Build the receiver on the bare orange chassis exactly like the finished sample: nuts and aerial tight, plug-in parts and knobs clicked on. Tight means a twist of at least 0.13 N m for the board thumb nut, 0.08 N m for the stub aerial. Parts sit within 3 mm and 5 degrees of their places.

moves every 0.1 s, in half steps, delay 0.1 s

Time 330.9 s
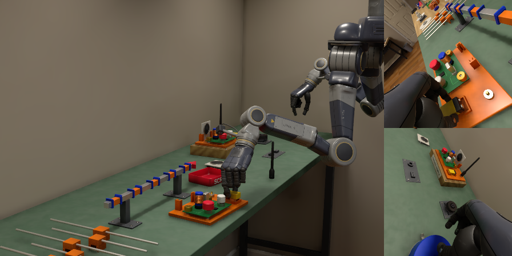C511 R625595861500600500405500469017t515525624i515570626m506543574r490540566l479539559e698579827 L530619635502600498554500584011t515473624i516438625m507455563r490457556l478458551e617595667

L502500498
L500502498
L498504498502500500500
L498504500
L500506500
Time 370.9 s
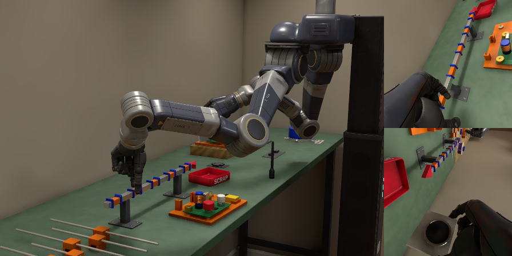C511 R511582717430556544447500415050t516502624i515590626m506545563r490543556l478542550e610590761 L465595575500600500529500404023t516480625i516426626m506457574r490459566l479461559e535564579

B490521500
Rt501531497 B485530500
B481539499
B477546499
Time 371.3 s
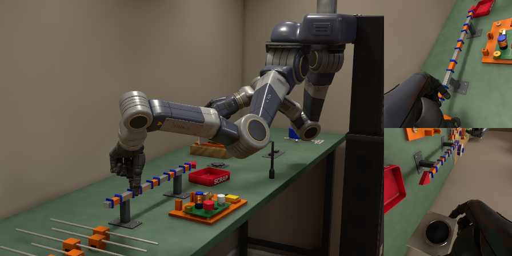C511 R511582706430556544447500415050t516502624i515590626m506545563r490543556l478542550e609590747 L465595564500600499529499404023t516480625i516426626m506457574r490459566l479461559e534564565

B475551500
B473555500
B472557499
B471558499
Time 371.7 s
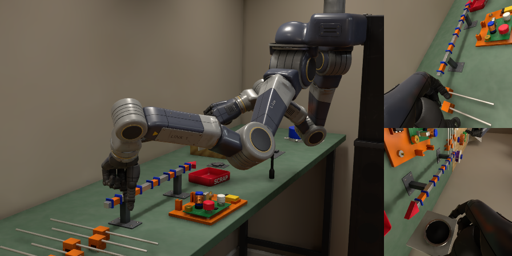C511 R510582680430556544447500415050t516502624i515590626m506545563r490543556l478542550e608590720 L464595538500600500529499404023t516480625i516426626m506457574r490459566l479461559e533564539

B471557500
B473555500
B475550499
B478545499
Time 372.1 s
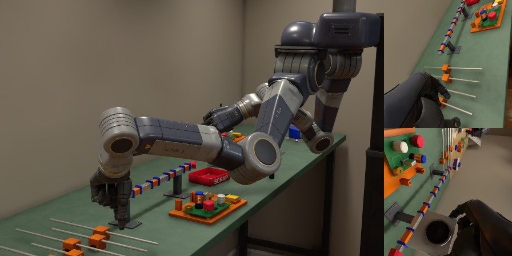C511 R509582652430556544447500415050t516502624i515590626m506545563r490543556l478542550e608590693 L463595510500600500529500404023t516480625i516426626m506457574r490459566l479461559e532564512

B482538500
B486529500
B490520500
B495511500
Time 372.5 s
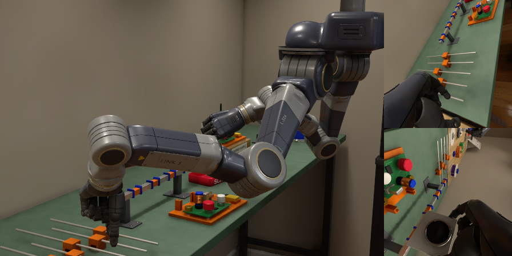C511 R509582635430556545446500416050t516502624i515590626m506545563r490543556l478542550e608590678 L462596493500600500529500404023t516480625i516426626m506457574r490459566l479461559e532564497

hold
hold
hold
hold
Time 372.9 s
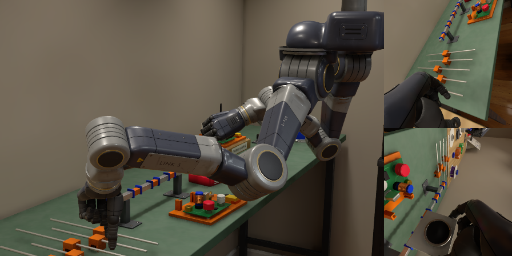C511 R509582634430556544446500416050t516502624i515590626m506545563r490543556l478542550e607590677 L462595492500600499529499404023t516480625i516426626m506457574r490459566l479461559e531564496

hold
R488520484
R472544475 L502498502
R460560468
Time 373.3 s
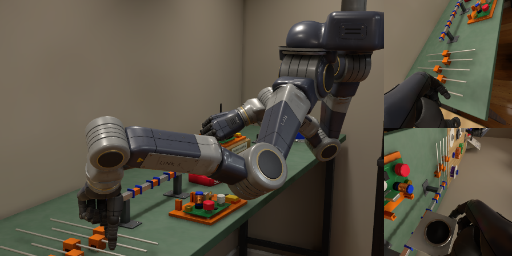C511 R506585631430556544446500416050t516502624i515590626m506545563r490543556l478542550e606591675 L462595491500600500529500404023t516480625i516426626m506457574r490459566l479461559e531564496

R457568462
R468564468
R484550481
R494526493
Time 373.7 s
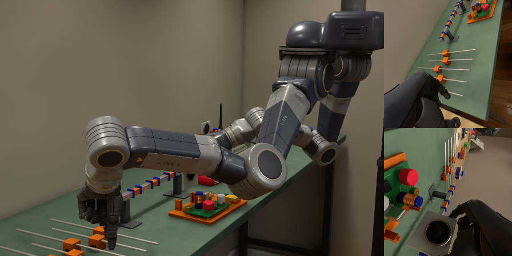C511 R498599625430556545446500416050t516502624i515590626m506545563r490543556l478542550e604593669 L462595491500600500529499404023t516480625i516426626m506457574r490459566l479461559e531564496

hold
R502500502
hold
hold
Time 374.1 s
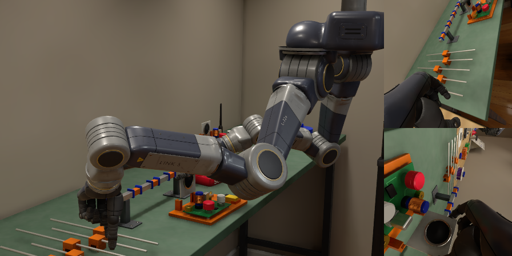C511 R497601624430556544446500416050t516502624i515590626m506545563r490543556l478542550e604593669 L462595491500600500529500404023t516480625i516426626m506457574r490459566l479461559e531564496

hold
R501502504503500505500
R499504506508502508500
R501502504506502507500
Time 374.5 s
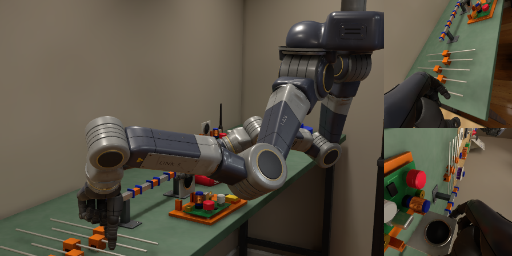C511 R497602625429553546446501416050t516502624i515590626m506545563r490543556l478542550e606594668 L462595491500600500529500404023t516480625i516426626m506457574r490459566l479461559e531564496

hold
hold
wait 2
Rt500532497
R502500502
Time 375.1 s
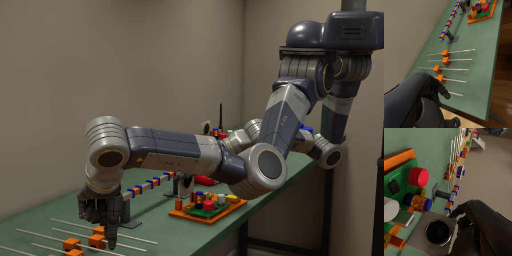C511 R497602625428551547446501416050t516502624i515590626m506545563r490543556l478542550e607594667 L462595491500600500529500404023t516480625i516426626m506457574r490459566l479461559e531564496

R502502502
R504506501
R504510501
R502510502
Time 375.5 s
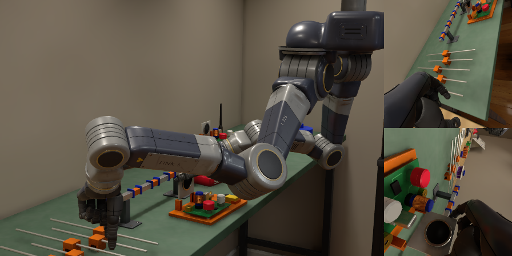C511 R497603625428551547446501416050t515502624i516590626m506545563r490543556l478542550e608594667 L462595491500600500529500404023t516480625i516426626m506457574r490459566l479461559e531564496

R502510502
R504510501
R504510501
R502510502
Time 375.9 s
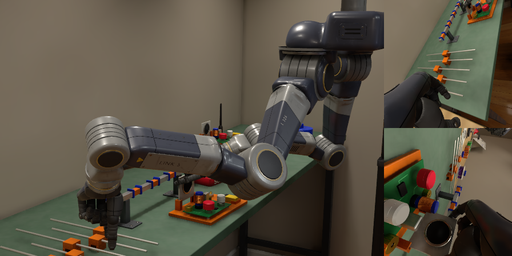C511 R497606625428551547446501416050t515502624i516590626m506545563r490543556l478542550e609595666 L462595491500600500529500404023t516480625i516426626m506457574r490459566l479461559e531564496

R502510500t503532497
R502510500
R504510501
R504510501
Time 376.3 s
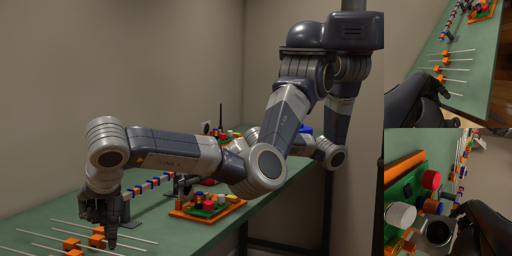C511 R497608625428551547446501416050t516502624i516590626m506545563r490543556l478542550e610595665 L462595491500600500529500404023t516480625i516426626m506457574r490459566l479461559e531564496

R502510502
R502510502
R504510501
hold
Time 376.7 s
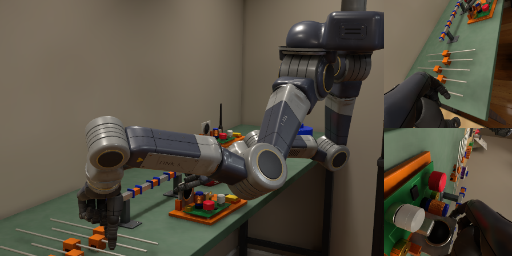C511 R497611625428551547446501416050t516502624i515590626m506545563r490543556l478542550e611595665 L462595491500600500529500404023t516480625i516426626m506457574r490459566l479461559e531564496

hold
Rt502530498i501472498
Rt501514500i501486500
Rt501500500i501500500
Rt501498500i501502500
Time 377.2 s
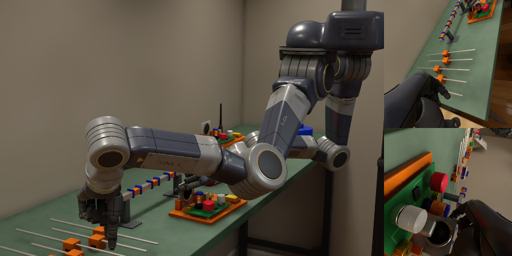C511 R497611625428551547446501416052t515501624i515591625m506545563r490543556l478542550e611595664 L462595491500600500529500404023t516480625i516426626m506457574r490459566l479461559e531564496

Rt500497500i500502500
Rt500497500i500503500
Rt500492500i500508500m500499503r500498502l500498502
Rt500492500i500509500m500499506r500499504l500499503
Rt500495500r500498507l501498506
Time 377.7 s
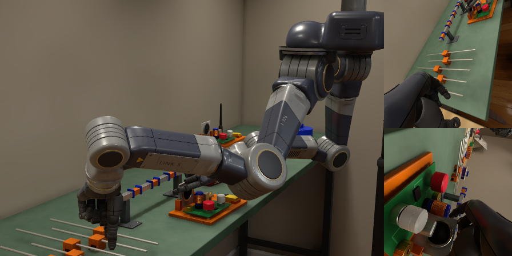C511 R497611625428551547446501416065t515492624i515600625m506544566r490542557l478541552e611595665 L462595491500600500529500404023t516480625i516426626m506457574r490459566l479461559e531564496

Rm500500506r500499506l501498505
Rm500500505r500499503l500499502
R502486500m500499505r500500502l500500502
R502466500r500500502
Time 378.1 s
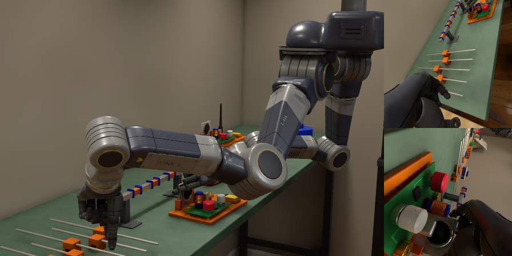C511 R497610625428551547446501416066t515491624i515600625m506544573r490541563l478539556e611595665 L462595491500600500529500404023t516480625i516426626m506457574r490459566l479461559e531564496

R504452501
R504446501r500500502l501500502
R502458500
R502480500
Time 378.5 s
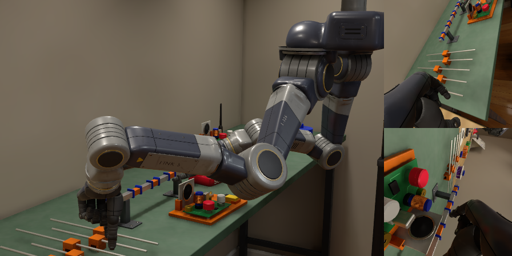C511 R497600625428551547446501416066t515491624i515600625m506543574r490541565l479539559e606594667 L462595491500600500529500404023t516480625i516426626m506457574r490459566l479461559e531564496

Rr500499501
hold
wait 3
R503500503
hold
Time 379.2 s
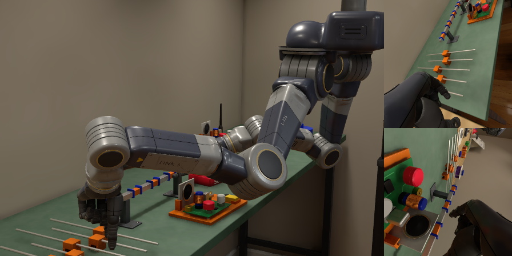C511 R497600625428551547446501416066t515491624i515600625m506543574r490540566l479539559e606594668 L462595491500600500529500404023t516480625i516426626m506457574r490459566l479461559e531564496

hold
R505498505t500501500i500501500
R520492524490504492500t500510500i500493500
R536486543478508484500t500512500i500490500
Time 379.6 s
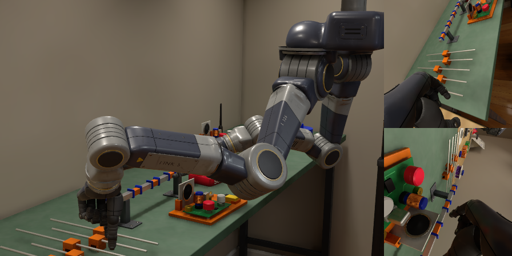C511 R498600626429552547445500416065t515492624i515601625m506543574r490540566l479539559e607594668 L462595491500600500529500404023t516480625i516426626m506457574r490459566l479461559e531564496

R545486556473510481500t500512500i500489500
R548486559471512480500t500511500i500490500
R549486557471512480500t500513500i500489500
R547486557471510480500t500513500i500489500
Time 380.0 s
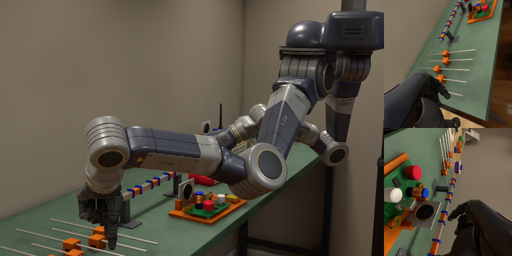C511 R507597637441571539438491422043t515507625i515586626m506543574r490540566l479539559e615592674 L462595492500600500529500404023t516480625i516426626m506457574r490459566l479461559e531564496

R548486559471510478500t500511500i500489500
R548486559471512478500t500501500i500498500
R546486559471512480500t501510498i501488498m500500498r500501498l500500499
R546486559471510480500t500502500i500497500m500501500r500501500l500499500
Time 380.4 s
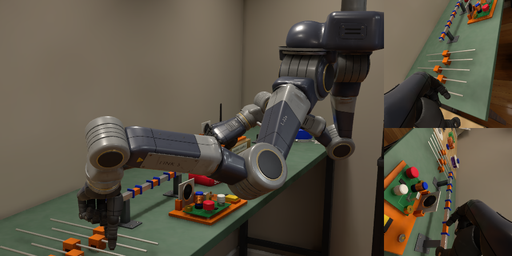C511 R518595649456586525430485430027t515518625i515576626m506543574r490540566l479539559e623588680 L462595491500600500529500404023t516480625i516426626m506457574r490459566l479461559e531564496

R548486559471510480500t500503500i500497500
R548488559471512478500t500507499i500492499m500501500r500500499
R546488559471512478500t499500500i500501500m500500501r500499500
R546488558471510480500t500499500e525480521
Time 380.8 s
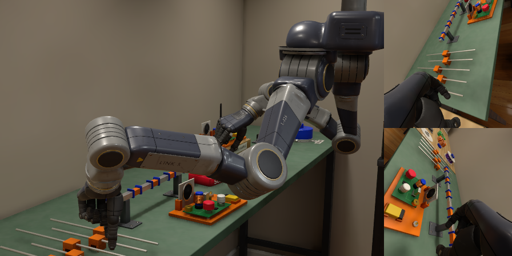C511 R529592662471595508422482440016t515525624i515568625m507544573r490541565l479539559e630584684 L462595491500600500529500404023t516480625i516426626m506457574r490459566l479461559e531564496

R546488559471510480500r500500501e525478519
R548488559471510480500e522480518
R548490559469510480500e520482516
R546490559471512480500
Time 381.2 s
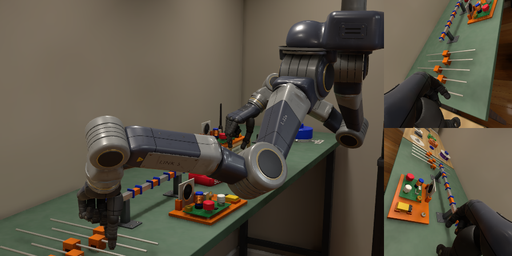C511 R539590674486598488415481451021t515522624i515572625m507544574r490540566l479538559e635580688 L462595491500600500529500404023t516480625i516426626m506457574r490459566l479461559e531564496

R546490559471512478500
R548490559471510478500
R548490559471510480500
R548490559471510480500e513474522
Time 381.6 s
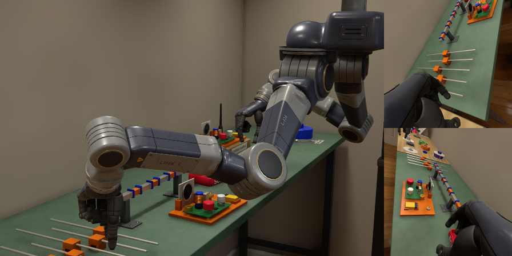C511 R550587686499594466409485462021t515522624i515572625m507544574r490540566l479538559e638576691 L462595492500600500529500404023t516480625i516426626m506457574r490459566l479461559e531564496

R548492559471510480500e511470524
R546492559471510480500
R546492559471510480500
R547494557473510479500
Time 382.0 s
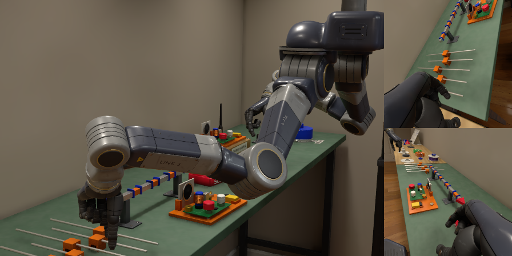C511 R560585698509583445404492472021t515522624i515573625m507544574r490540566l479538559e640570696 L462595492500600500529500404023t516480625i516426626m506457574r490459566l479461559e531564496

R550504559476508483500e507468521
R547520555480508486500e513462522
R533556536490504492500e506486509
R513592513e494516493
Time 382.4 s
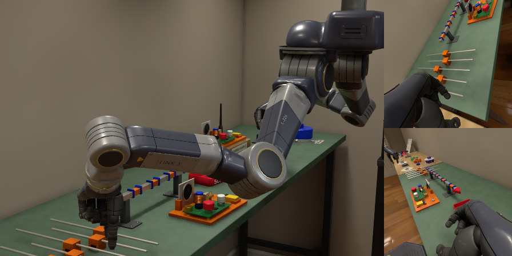C511 R571588710514571431402499480022t515522624i515573625m507544574r490540566l479538559e642565699 L462595492500600500529500404023t516480625i516426626m506457574r490459566l479461559e531564496

R502606502e485528487
R500602500e480526486
R502584500e483520489
R502560500e487514495
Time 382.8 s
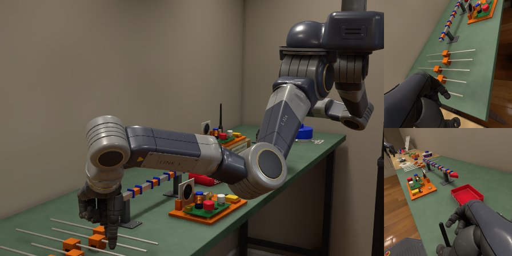C511 R571610711514571431402499479022t515522624i515573625m507544574r490540566l479538559e638570696 L462595492500600500529499404023t516480625i516426626m506457574r490459566l479461559e531564496

R502532500e493506497
hold
hold
hold
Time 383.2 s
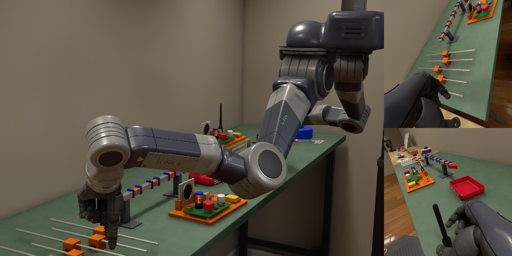C511 R571616711514571431402500479022t515522624i515573625m507544574r490540566l479538559e637571696 L462595492500600500529499404023t516480625i516426626m506457574r490459566l479461559e531564496

hold
hold
R500498500
R500498498
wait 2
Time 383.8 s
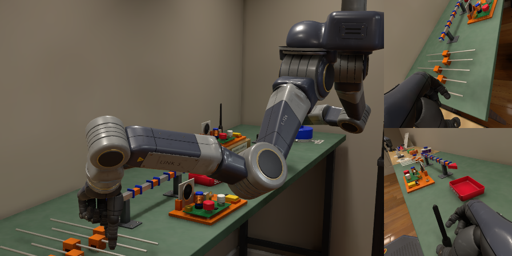C511 R571616711514571431402500479022t515522624i515573625m507544574r490540566l479538559e637571696 L462595492500600500529499404023t516480625i516426626m506457574r490459566l479461559e531564496

hold
R504516499
R504532499
R502536500
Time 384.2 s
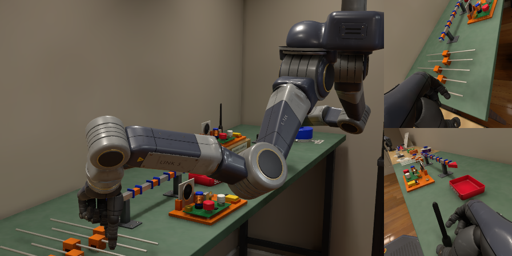C511 R571619710514571431402499479022t515522624i515573625m507544574r490540566l479538559e636572696 L462595492500600500529500404023t516480625i516426626m506457574r490459566l479461559e531564496

R502532500
R502518500
R502506500
R502500500
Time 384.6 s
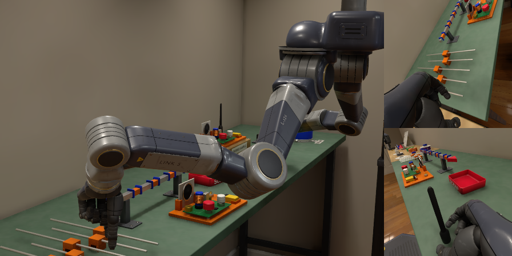C511 R571624711514571431402500479022t515522624i515573625m507544574r490540566l479538559e635573695 L462595492500600500529499404023t516480625i516426626m506457574r490459566l479461559e531564496

hold
Rt500504500i500496500
Ri500495500
Rt500504500
Rt500504500i500495500
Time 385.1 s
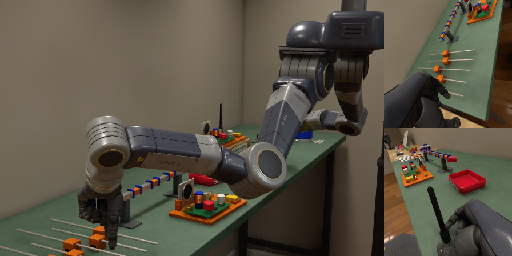C511 R571624710514571431402500479016t515525624i516568625m507544574r490540566l479538559e635573695 L462595492500600500529499404023t516480625i516426626m506457574r490459566l479461559e531564496

Ri500495500
Rt500503500i500495500
Rt500503500i500495500
Rt500504500i500495500
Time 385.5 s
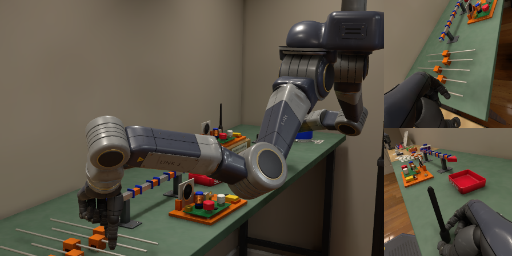C511 R571624710514571431402500479010t515529624i516563626m507544574r490540566l479538559e635573695 L462595492500600500529499404023t516480625i516426626m506457574r490459566l479461559e531564496

Ri500494500
Rt500499500i500498500
Rt500506498i501493497m500500499r500500499l500501500
Rt501513496i502488495m500500497r500500497l501501498
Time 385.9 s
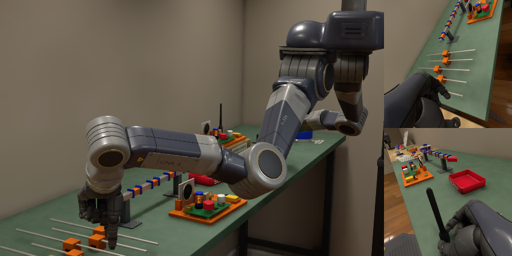C511 R571624710514571431402500479008t515529624i516560626m507544574r490540566l479539559e635573695 L462595492500600500529500404023t516480625i516426626m506457574r490459566l479461559e531564496

Rt502518495i503484494
Rm500500497r500500497l501501497
Rm500500497r500500497
Rt501516495m500500497l500500498
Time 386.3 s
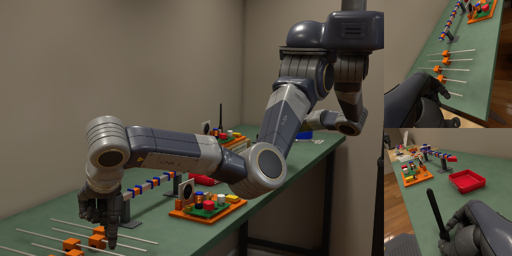C511 R571624710514571431402500479006t515531624i516559625m507544571r490540562l479540556e635573695 L462595492500600500529499404023t516480625i516426626m506457574r490459566l479461559e531564496

Rm500500497r500500497l500500498
R502496500
R502488500t502516495m500500497r500501497l500501498
R502478500
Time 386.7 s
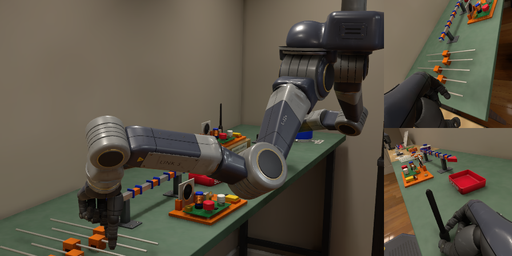C511 R571623710514571431402500479006t515531624i516559625m507544567r490540560l479540554e635573695 L462595492500600500529499404023t516480625i516426626m506457574r490459566l479461559e531564496

R502470500m500500497r500501497l500501498
R502470500
R502480500498502500500m500500497r500501498l500501498
hold
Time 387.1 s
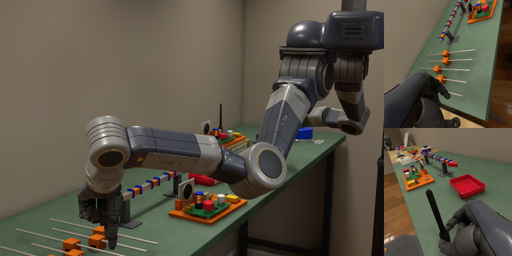C511 R571617710514571431402500480006t515531624i516559625m507544564r490541557l478541552e637572695 L462595492500600500529500404023t516480625i516426626m506457574r490459566l479461559e531564496

hold
Rt503516495m500501499r499501499
hold
hold
R481498478500504498500e507504492 L514500528500504500500t499495500i499505500
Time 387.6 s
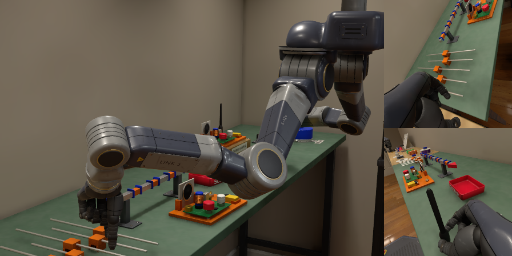C511 R571617710514571430402499480006t516531624i516559625m507545562r490543556l478542551e637572695 L462595492500600500529499404023t516480625i516426626m506457574r490459566l479461559e531564496

R459496452502510498500 L527504556500510500500
R446494434502514498500 L535508576500512500500t500495500i500506500
R437490426500516500500 L541508585500514500500t500495500i500506500e533544521
R431490421500516500500 L543508591500516500500t500496500i500506500e536536517
